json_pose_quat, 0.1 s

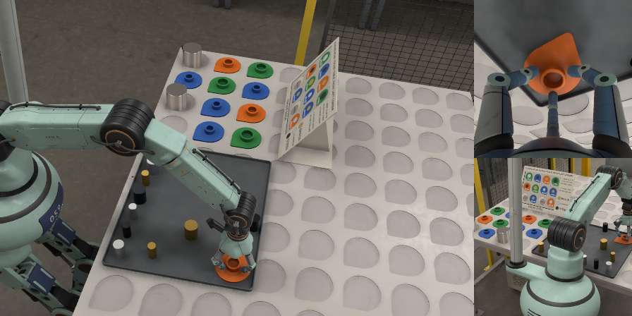R 610 -47 31, 0 0 -100, 84 55 0, 53, tips 0 -35 147, 30 18 146, -30 17 146. Base. Camera 643 -792 1292, -5 67 -74, 99 16 7
{"arm": {"position": [0.610, -0.047, 0.031], "rotation": [0.000, -0.475, -0.880, 0.000], "gripper": 0.053, "thumb": [0.000, -0.035, 0.147], "index": [0.030, 0.018, 0.146], "middle": [-0.030, 0.017, 0.146]}, "base": [0.000, 0.000, 0.000]}

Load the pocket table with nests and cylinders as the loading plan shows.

{"arm": {"position": [0.610, -0.047, 0.028], "gripper": 0.046, "thumb": [0.000, -0.031, 0.146], "index": [0.027, 0.016, 0.146], "middle": [-0.027, 0.016, 0.146]}}
